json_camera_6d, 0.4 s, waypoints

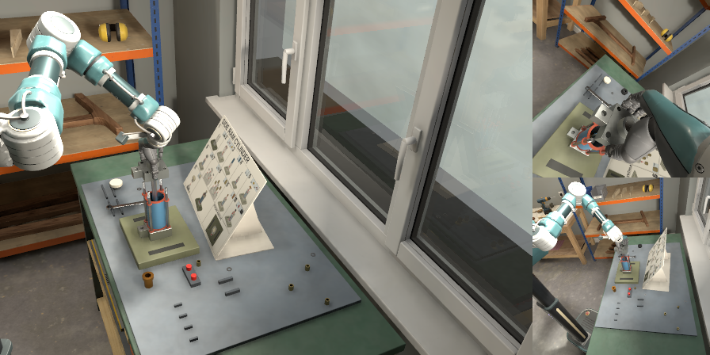R -332 -27 1548, -3 82 57, -46 -52 72, 64, tips 16 8 125, 21 86 125, 4 87 126, -12 86 122, -27 84 109. Base. Camera 1920, 6 -83 -56
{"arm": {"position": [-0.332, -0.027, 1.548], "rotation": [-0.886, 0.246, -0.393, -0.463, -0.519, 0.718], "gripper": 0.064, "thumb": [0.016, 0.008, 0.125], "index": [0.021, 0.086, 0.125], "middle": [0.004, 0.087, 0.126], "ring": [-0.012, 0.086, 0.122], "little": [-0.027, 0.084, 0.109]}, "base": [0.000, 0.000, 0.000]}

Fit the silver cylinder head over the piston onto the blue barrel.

{"arm": {"position": [-0.332, -0.003, 1.564], "rotation": [-0.886, 0.248, -0.392, -0.463, -0.520, 0.718], "gripper": 0.049, "thumb": [0.017, 0.051, 0.114], "index": [0.020, 0.062, 0.122], "middle": [0.005, 0.073, 0.123], "ring": [-0.012, 0.080, 0.122], "little": [-0.027, 0.083, 0.109]}, "base": [0.000, 0.000, 0.000]}
